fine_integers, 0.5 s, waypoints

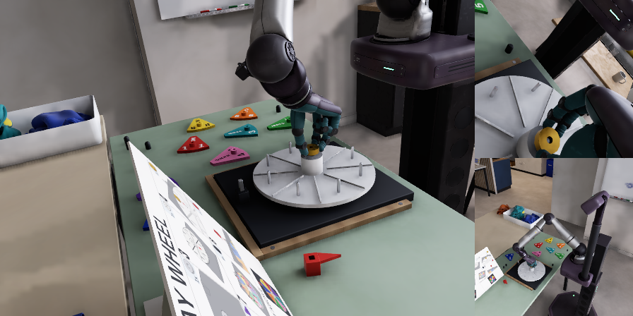R 414 181 98, 1 0 -100, -93 -36 0, 23, tips 18 26 124, 25 65 126, 6 63 125, -10 43 56, -22 42 51. Base. Camera 758 813 448, -25 -86 -45, -93 34 -12
41354,18134,9820,25903,-17762,104,2265,1763,2646,12395,2463,6498,12567,588,6323,12515,-1005,4267,5603,-2202,4190,5105,0,0,0

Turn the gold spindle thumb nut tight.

41456,18133,9732,10621,-29524,13,767,1785,4489,11810,2215,5198,12158,615,5257,12110,-1049,4212,5644,-2166,4196,5120,-10,-16,-1
